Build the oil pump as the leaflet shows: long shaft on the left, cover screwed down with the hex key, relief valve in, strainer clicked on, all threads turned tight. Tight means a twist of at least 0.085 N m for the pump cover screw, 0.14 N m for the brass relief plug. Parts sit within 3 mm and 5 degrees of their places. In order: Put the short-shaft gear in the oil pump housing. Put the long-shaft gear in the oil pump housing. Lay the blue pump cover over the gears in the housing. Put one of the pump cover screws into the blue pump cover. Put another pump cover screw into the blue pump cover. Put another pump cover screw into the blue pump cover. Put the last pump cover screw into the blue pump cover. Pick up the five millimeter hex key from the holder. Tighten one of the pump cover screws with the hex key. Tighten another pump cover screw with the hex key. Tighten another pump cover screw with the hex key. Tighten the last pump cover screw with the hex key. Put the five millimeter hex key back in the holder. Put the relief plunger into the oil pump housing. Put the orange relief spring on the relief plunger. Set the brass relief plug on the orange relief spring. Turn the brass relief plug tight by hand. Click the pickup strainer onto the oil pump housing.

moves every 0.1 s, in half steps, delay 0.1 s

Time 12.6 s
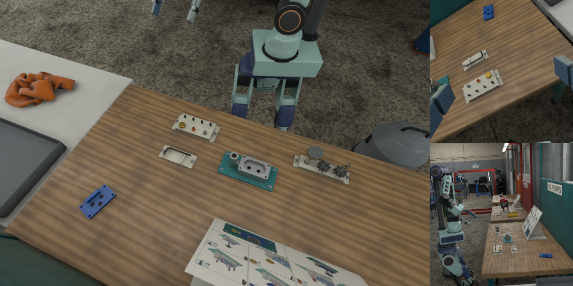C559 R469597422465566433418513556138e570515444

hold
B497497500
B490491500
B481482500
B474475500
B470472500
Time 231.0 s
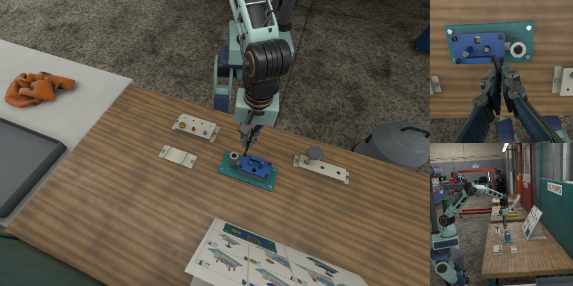C559 R526638331500600499404500527004e509539411

R499506502502606501500
R500506500502606501500e525490499
R499506502502608499500
R499506502502606499500
R502506501502608501500
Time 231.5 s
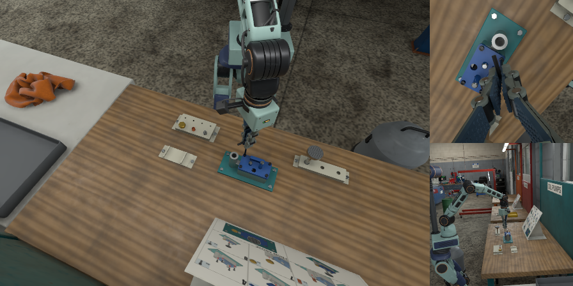C559 R526638331500600499479501598004e518535412

R502506501502606501500
R502508501502606499500
R502508501502606499500
R502508501502606501500
R502508501502606501500
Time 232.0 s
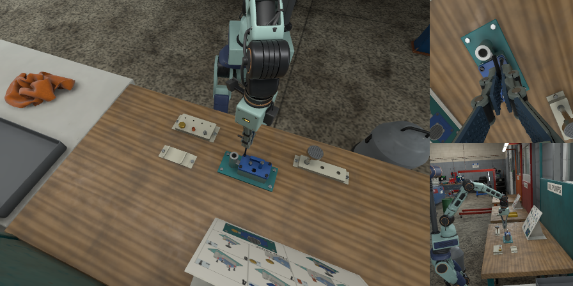C559 R526638331499600499563501578004e525533411

R502508501501606498500
R502508501501608498500
R502508499502606499500
R502508499502608499500
R502508499502606501500
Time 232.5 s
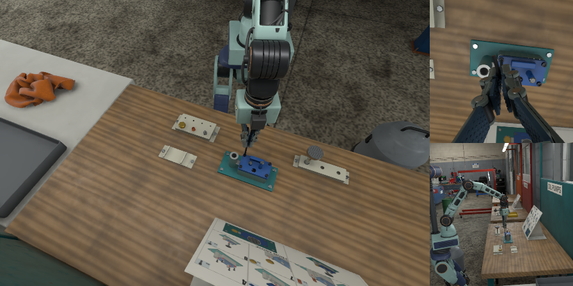C559 R527638331500600500599500490004e532531411

R502508499500606500500e518500497
R501508498500608500500
R501508498501608498500
R501508498500608500500
R501508498500606500500
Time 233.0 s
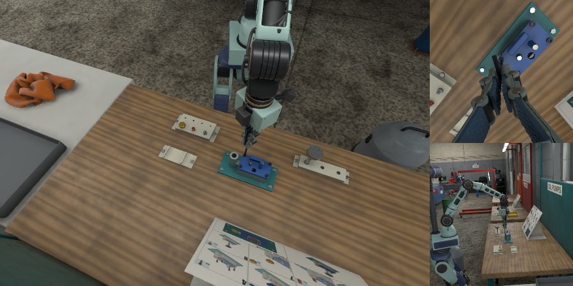C559 R527638331500600500546500411004e538531410

R501508498500606500500
R499510498500606500500
R499510498502608501500
R498510499502608501500
R498510499500606500500
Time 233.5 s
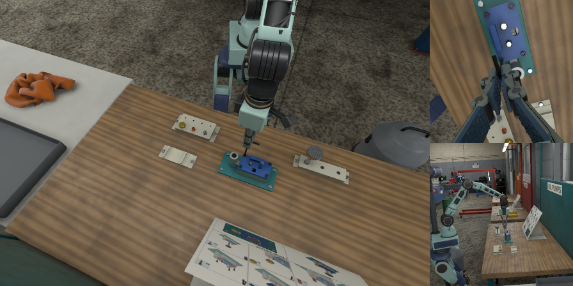C559 R527638331500600500450500413004e544532408

R498510499500606500500
R498510499502606501500
R500510500502600501500
R500510500501562502500
R500510500501522502500
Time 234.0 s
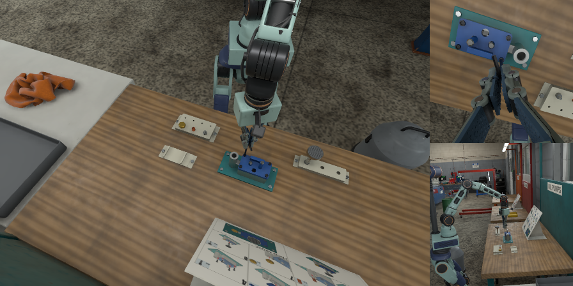C559 R527638331500600499401500487004e550532407

hold
hold
R498500499500494500500
R498494499500480500500
R498492499500444500500
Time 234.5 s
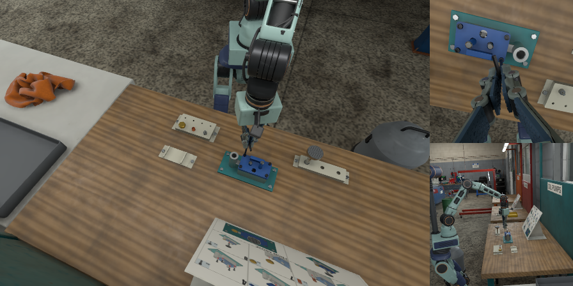C559 R527638331500600499401500485004e551533407

R498492499500408500500e471492506
R498496499499392502500e469492507
R500500500498390499500
R502500501498392499500
R502500501498392499500
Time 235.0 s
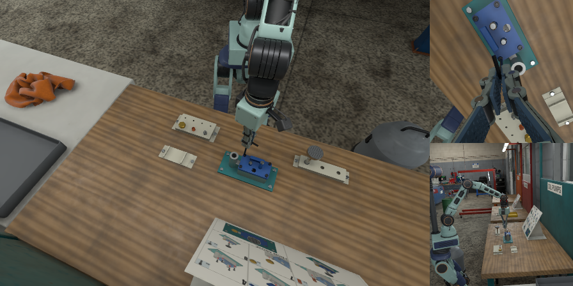C559 R526637331499600499456499410004e544531409

R500500500500390500500
R500500500500390500500
R500500500500388500500
R500500500500390500500
R500500500500390500500
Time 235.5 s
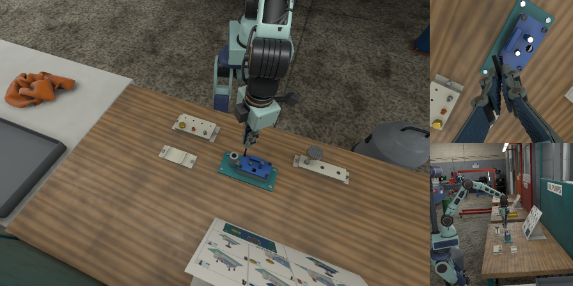C559 R527637331500600500556500417004e538531410

R500500500498388499500
R500500500498390499500
R500500500498390499500
R500500500499390502500
R500500500499388502500
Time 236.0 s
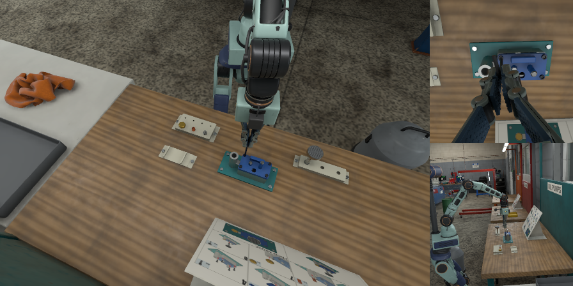C559 R527637331500600499600500496004e533531411

R500500500498390499500
R500500500498390499500
R500500500498390499500
R500500500499390502500
R500500500499390502500
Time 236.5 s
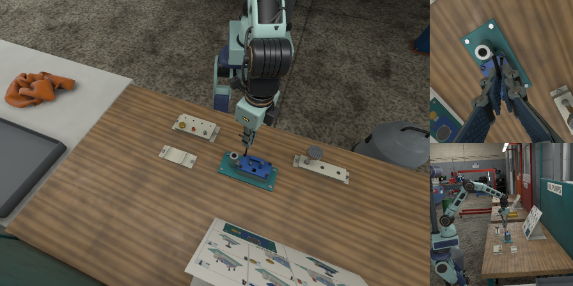C559 R527637330500600499553501585004e526532411

R499500502498390499500e465510504
R499498502498390499500
R498498499498390499500
R501500498498390499500
R500500500498390501500
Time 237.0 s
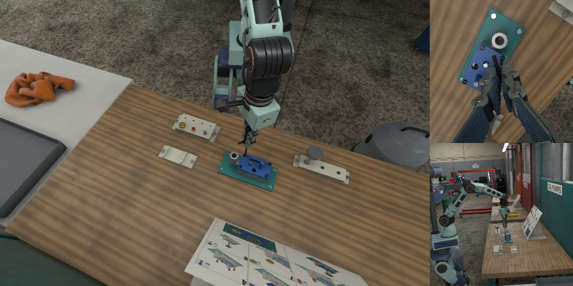C559 R526637330500600499453501588004e518535412

R499500502498390501500
R500500500499390502500
R500500500500392500500
R500500500500398500500e459524498
R500502500498434499500e461522499
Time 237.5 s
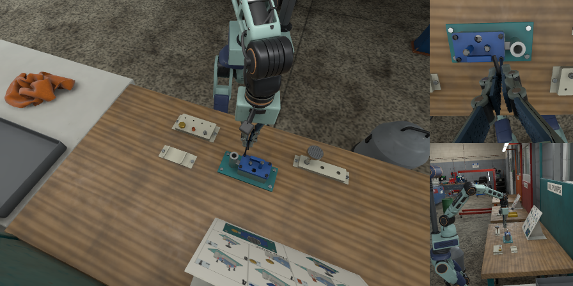C559 R526637331499600500400499504004e510538412

R500506500
R502510501
R500512500500500500500
hold
hold
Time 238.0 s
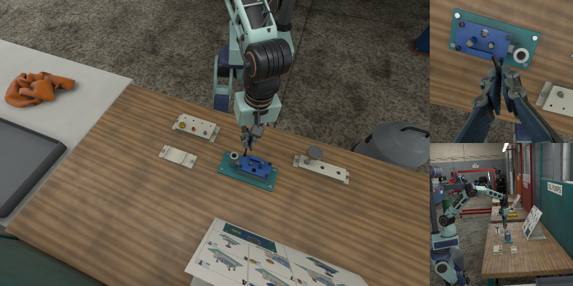C559 R527639331500600499401500485004e505542412

R500504500502544501500e509498498
R498506499502588501500
R499506502502606499500
R499506502502606501500
R499506502502608501500
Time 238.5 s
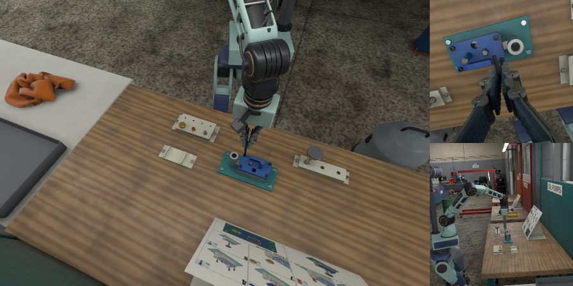C559 R526639331500600499411501545004e509540412

R500506500502608501500
R500506500502606499500
R502506501502606499500
R501506502502608499500
R502506501502608501500
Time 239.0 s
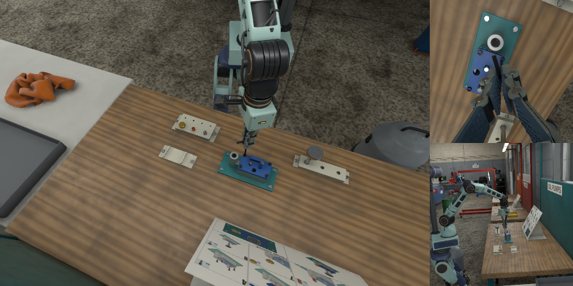C559 R526638331500600499489501599004e517535412

R502508501502608499500e524494495
R502508501502608499500e522496496
R502508501502608499500e524496497
R504508501502608499500e526496495
R504508501502608499500e526496495
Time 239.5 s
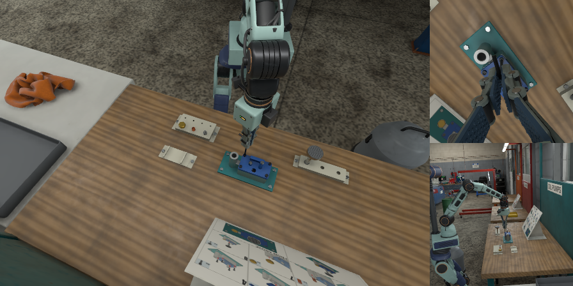C559 R526638331500600499584501555004e526533411

R502508499502606499500e524496495
R502508499502608499500e524498495
R502508499502608499500e524498495
R502508499500606500500e524498497
R502508499500608500500
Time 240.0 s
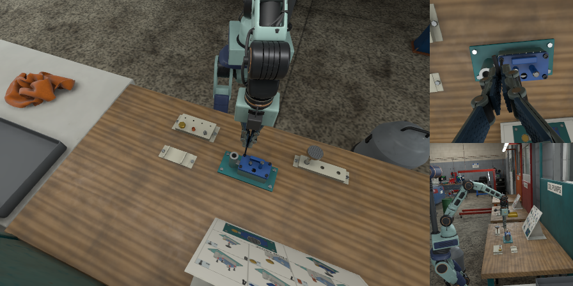C559 R527638331500600500595500469004e532532410

R502508499500608500500
R501508498501608498500
R501508498501608498500
R501508498502606501500
R501508498502606501500
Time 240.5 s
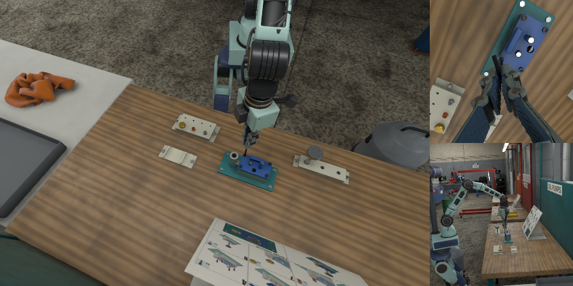C559 R527638331500600499525499403004e538531410

R501510498500606500500
R500510500500606500500
R500510500502608501500
R500510500502606501500
R498510499502602501500
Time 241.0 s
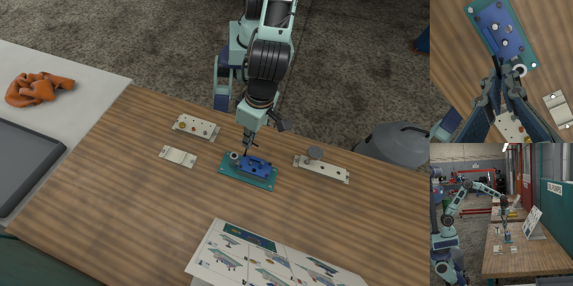C559 R527638331500600499426499433004e546532408

R498510499502582501500e512504495
R500510500502558501500
R500510500500548500500
R500510500500544500500
R500510500502544501500
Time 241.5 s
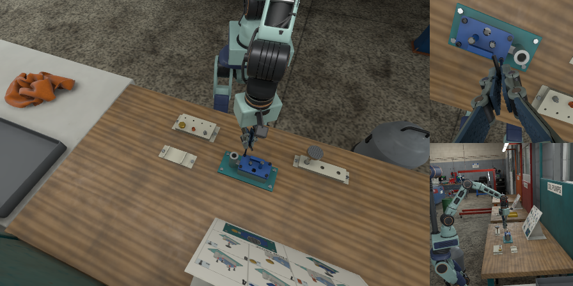C559 R527638331500600499402500480004e548532408

R500510500502546501500
R500510500502544501500
R499510502500544500500e521506492
R498512501502546501500e550514486
R498512501502546501500e585532475
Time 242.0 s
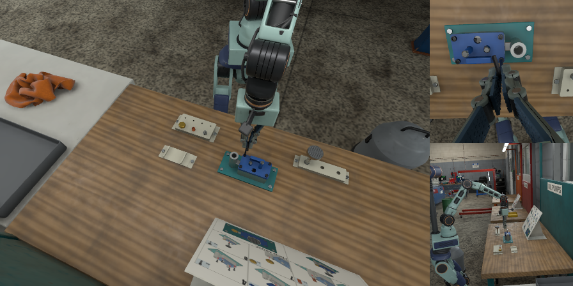C559 R527638331500600499403501525004e555534406

R498514501504546501500e605550469
R498512499503542503500e608564465
R501512498501526504500e571548477
R499502498500486500500e463476512
hold
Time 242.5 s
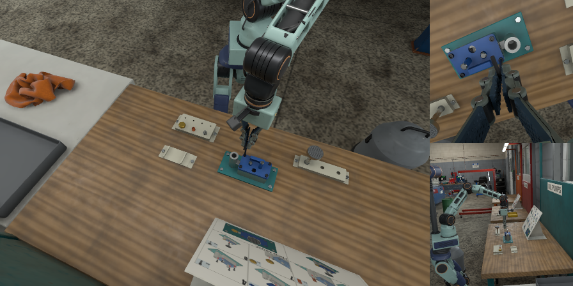C559 R527638331500600499410500544004e569540402

R496502499
hold
hold
R498500499500500500510
R498498499500500500513e509506498
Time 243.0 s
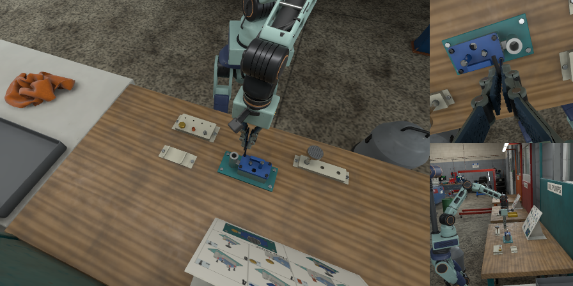C559 R526638331501600499409502541005e566538403

Re513506500
hold
hold
R500500500500502500507
hold
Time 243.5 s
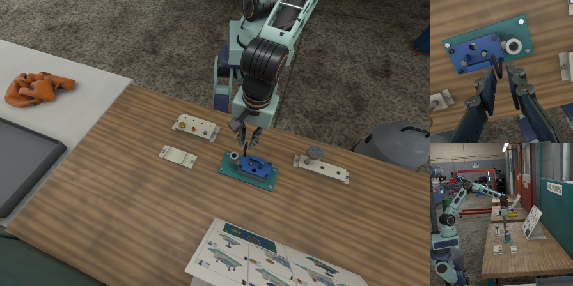C559 R526638331501600499409501541024e567539403

hold
hold
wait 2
R501466498500492500500
R501438496500478500500
R502452499499444502500
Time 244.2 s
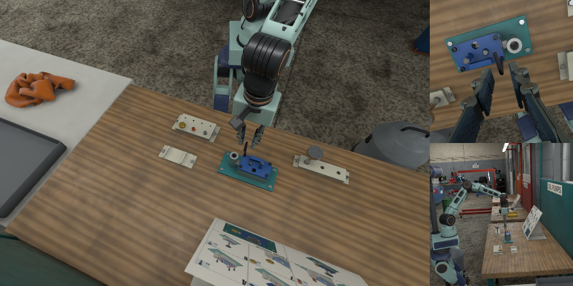C559 R526631331501600499406501535026e566537405

R507484496501412502500
R510500495501396502500
R509502497501396502500
R507502498503396503500
R509504497507396504500
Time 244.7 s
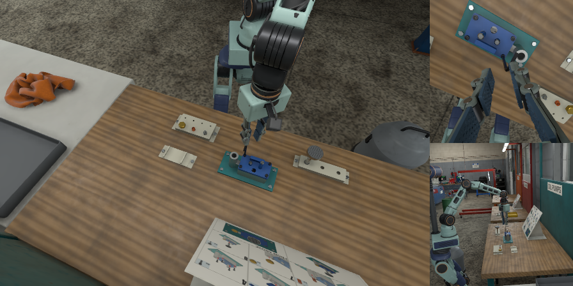C559 R528629330498600501416499446026e561534407

R509504497508396507500
R509504497508398507500
R509504497511394505500
R507504496515396505500
R507504496519396506500
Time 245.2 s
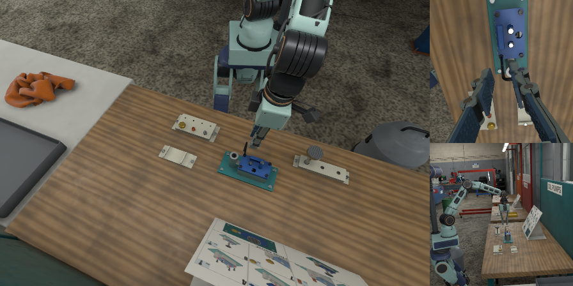C559 R531630328488599506498506400026e559535405

R509506497523398507500
R509506498526400505500
R507508498527400506500
R507506496534402504500
R509506497541404504500
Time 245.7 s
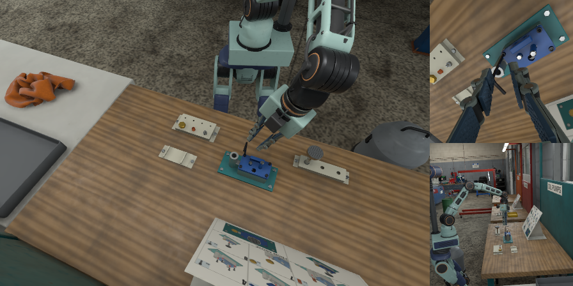C559 R533631328474596513573528437026e559537402

R507510496543404504500
R507510498544406505500
R507508498549410502500
R507508498556412502500
R507508498563414500500
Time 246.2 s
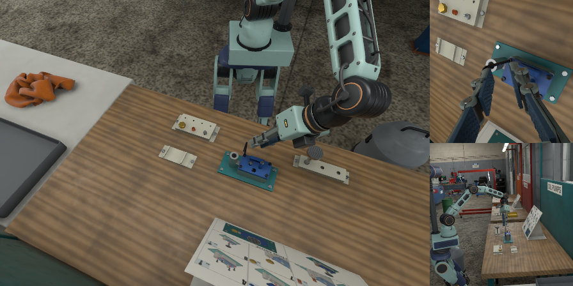C559 R535633327455586523588537530026e561545395

R509508498565420500500
R505508497560430501500
R502510499552438501500
R493518502535456500500
R483526508521474500500
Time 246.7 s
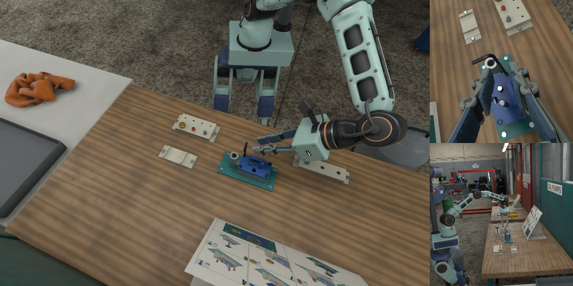C559 R536635326436571530545503589026e565558386

R478530510510490501500
R480528511
R488516507
R495504503
hold
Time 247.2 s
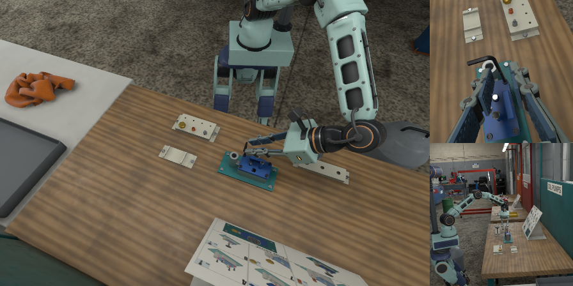C559 R532641328434568530539497592026e565559386

hold
R492508500500496500488
R485514502500492500474
R487512502
hold
hold
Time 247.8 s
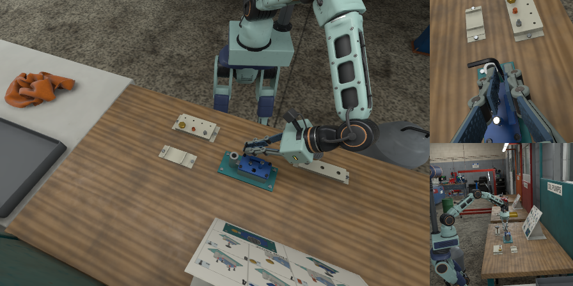C559 R529643328433568528536497593005e564557386

hold
hold
R501484498
R498466499499498498500
R489450501496498493500
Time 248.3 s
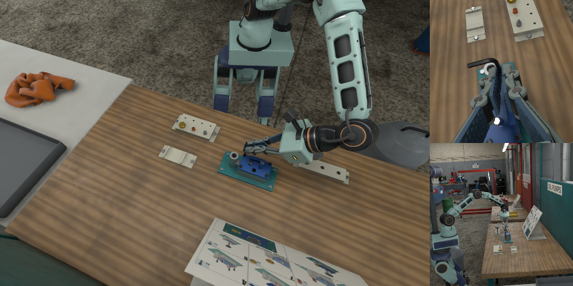C559 R529643328432568528536497593004e564557386

R478446504494500486500
R458446508490502472500
R440448513485502460500
R426468518481504451500
R418492517479504446500
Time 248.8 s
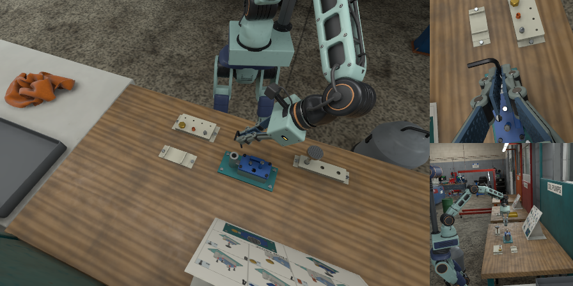C559 R519628331452585520535498594004e547538401

R414504516479502444500
R414506516477502443500
R416512517477504443500
R413520518477504445500
R412524516477502445500e396526519
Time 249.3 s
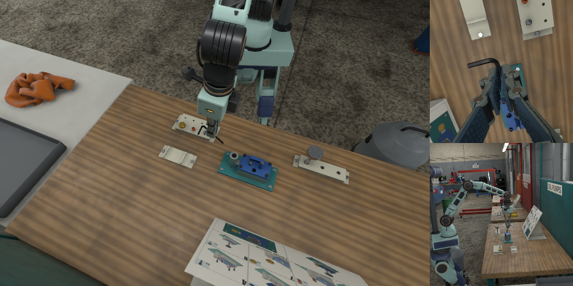C559 R498630336497600504536497593004e526532412

R413530518477502443500
R416546517477502445500
R420562516477502450500
R438578513483502459500
R455590510488502469500
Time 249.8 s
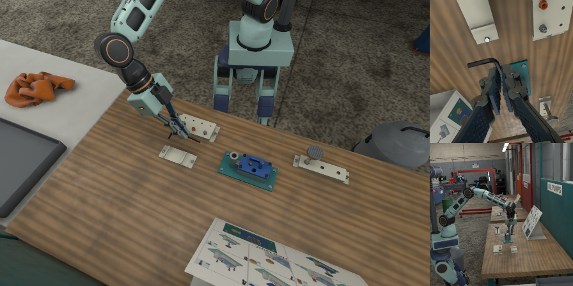C559 R474643341549586482537499593004e489552415

R471586508491502481500
R477574506493502488500
R486558504496502493500
R496544501
R500524500
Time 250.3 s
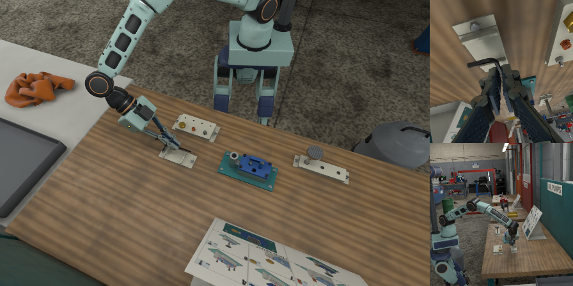C559 R467663343561575477537499593004e478569415

hold
hold
hold
R500506500499500502500
R499510502498500501500
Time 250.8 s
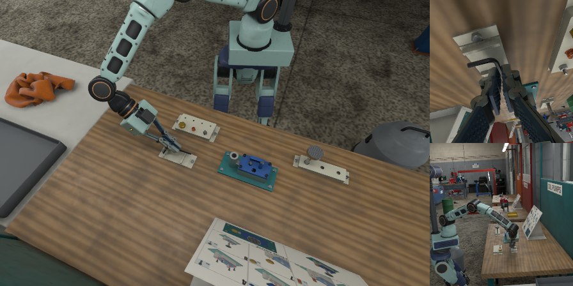C559 R467665343561576477537499593004e478570414

R499510502
R499510502
R500510500
R500508500
R500506500
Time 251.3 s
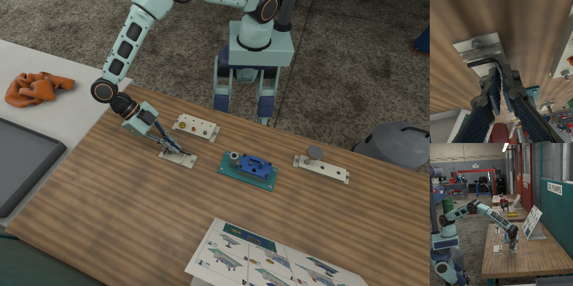C559 R467668343560576476537500593004e477571415

R500506500
R500506500
R500506500
R500500500
hold
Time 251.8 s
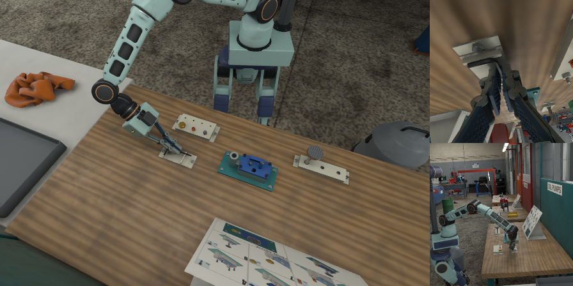C559 R467668343560576476537500593004e477571414

hold
hold
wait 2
R500500500500500500513
hold
hold
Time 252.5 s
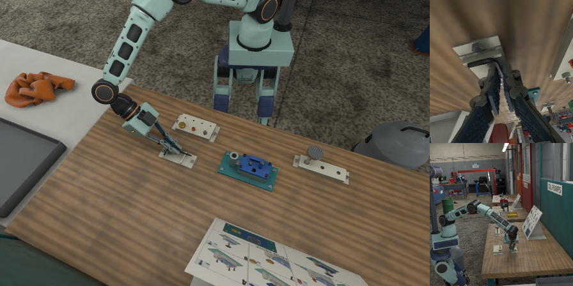C559 R467668343560576476537500593011e477571415

hold
R500496500
R497476503499500502500
R496456505500498506500
R511460512501492523500
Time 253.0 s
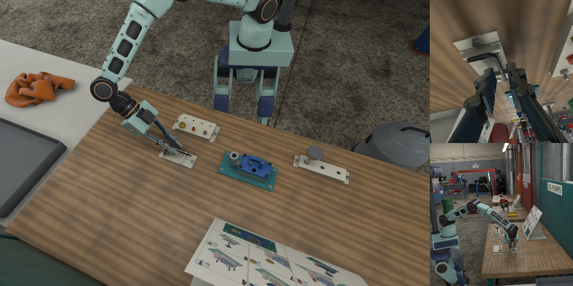C559 R467665343560577476537501593019e477569415

R534476520503486538503
R546484526502480549500
R550486529503478555504
R550488527504478557500
R550490527504478557500
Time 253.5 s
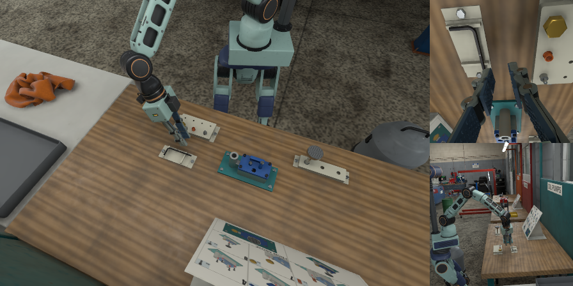C559 R476659350527595484520511597024e496544418

R550490529506478558500
R550488529506478558504
R548488527504480556500e614458511
R546490526503482553500e601472511
R543490525504482551500e589482508
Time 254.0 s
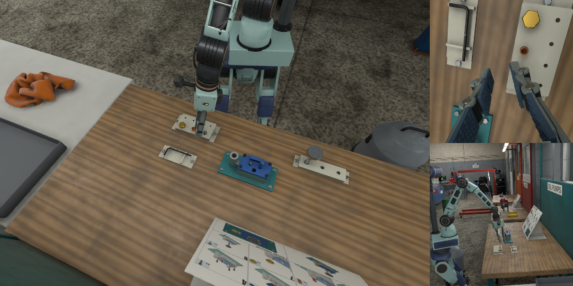C559 R490656357477596487493512599028e528526421

R541488523504482549500e579490502
R537488521505484547503e572498496
R534490518504486543500
R529492515502488536500
R521492513500490529500
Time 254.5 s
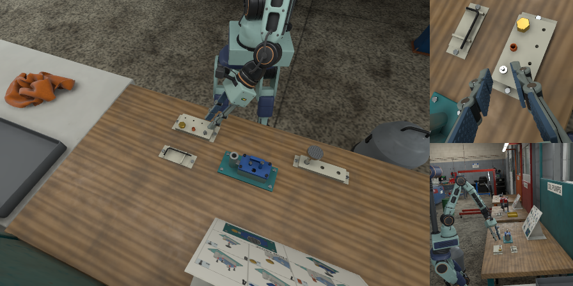C559 R502652363440578482473502596031e551524422

R514496508501492519500
R506498502
R500500500
hold
hold
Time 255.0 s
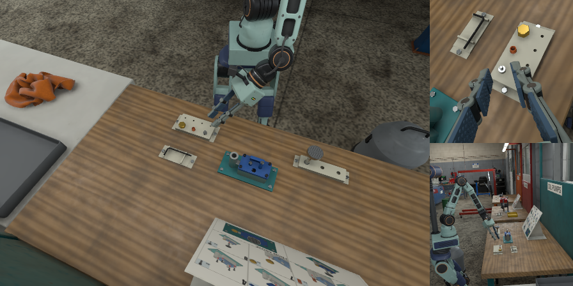C559 R503651363434573479470500595031e555525421

R487516494500500500489
R472534488498500499484
R467542486
R468540488498500499500
R474534490
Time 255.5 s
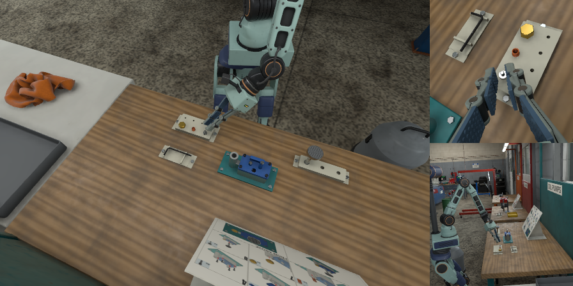C559 R498658361435573479470500595015e555528414

R483526495
R492514498
hold
hold
R500500500500500500485
hold
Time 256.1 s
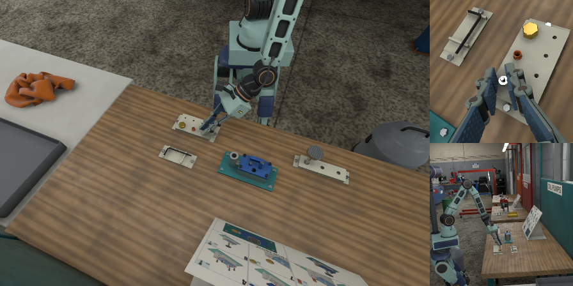C559 R495663360435572479470501595015e554532408

hold
hold
hold
hold
hold
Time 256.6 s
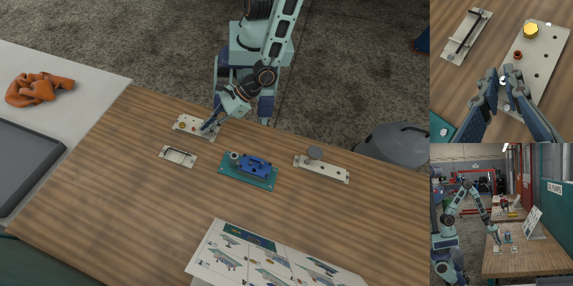C559 R495663360435572478470501595009e554533408

hold
hold
R500484500
R500468500
R500456500
